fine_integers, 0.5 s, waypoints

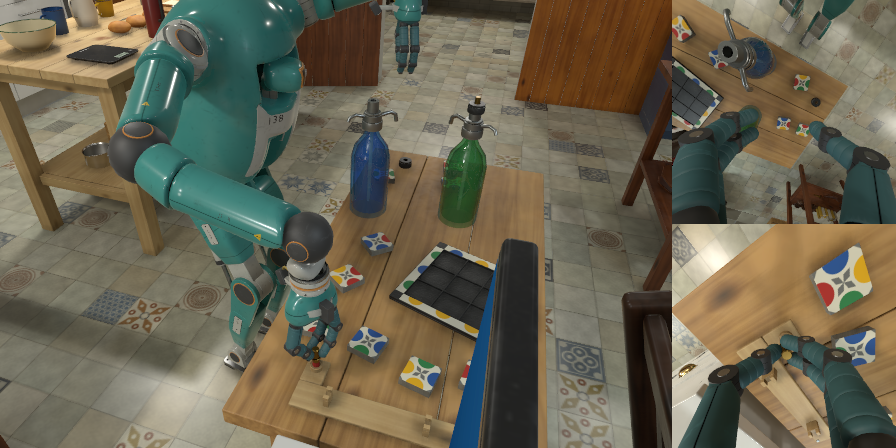R 516 -509 57, 1 1 -100, 33 94 1, 1, tips 0 -10 145, 12 4 146, -12 10 147. L 412 97 350, 0 0 -100, -54 84 0, 56, tips 0 37 145, 12 -36 146, -12 -36 146. Base. Camera 798 -975 708, -37 72 -59, 89 46 1
51640,-50911,5744,5233,30868,177,66,0,-1041,14513,1151,434,14556,-1151,1036,14715,41157,9712,34982,8832,-30113,-46,5571,0,3660,14501,1151,-3611,14630,-1152,-3631,14647,0,0,0

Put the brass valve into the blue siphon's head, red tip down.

51365,-49381,9131,5515,30896,98,0,0,-712,14420,1151,343,14527,-1151,568,14592,42767,13000,33875,8832,-30113,-44,5559,0,3684,14502,1151,-3574,14626,-1152,-3594,14643,0,-5,-1
